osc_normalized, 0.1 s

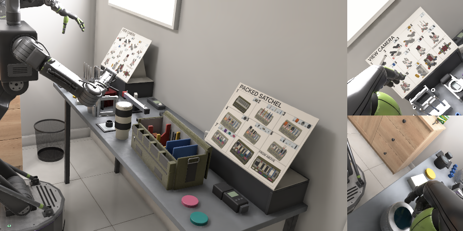R 406 -62 47, 0 -3 -100, -34 94 -3, 43, tips 15 7 124, 15 87 126, 6 44 74, -10 40 66, -22 39 59. L 420 355 372, 17 -2 -99, -97 17 -17, 96, tips 15 12 123, 21 -106 124, 4 -106 125, -13 -107 122, -28 -104 102. Base. Camera -289 -1872 814, 53 76 -38, 84 -52 12

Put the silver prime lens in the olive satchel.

[0.000, 0.000, 0.000, 0.000, 0.000, 0.000, 0.26, 0.000, 0.014, 0.000, 0.000, -0.022, 0.000, 0.000, 0.000, 0.000, 0.000, 0.000, 0.000, 0.000, 0.000, 0.000, 0.000, 0.000, 0.000, 0.000, 0.000, 0.000, -1.00, 0.000, 0.000, 0.000, 0.000, 0.000, 0.000, 0.000, 0.000, 0.000, 0.000, 0.000, 0.000, 0.000, 0.000, 0.000, 0.000, 0.000, 0.000]
